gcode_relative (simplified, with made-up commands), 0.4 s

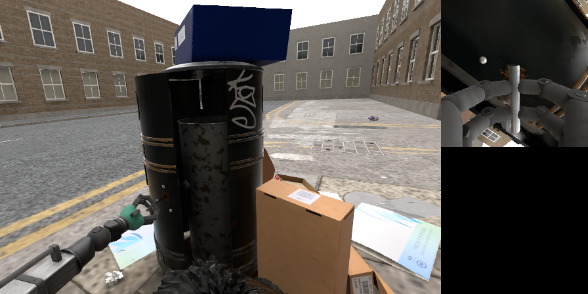R 900 138 514, 100 2 -1, -1 69 72, 5, tips 18 -10 129, 18 11 130, -18 11 129, -18 -10 129. Camera 309 -518 951, 85 46 -24, 47 -88 -4

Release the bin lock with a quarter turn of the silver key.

G91 G1 X-0.1 Y-0.3 Z1.0 A-41.1 B-1.2 C0.7 S0.0
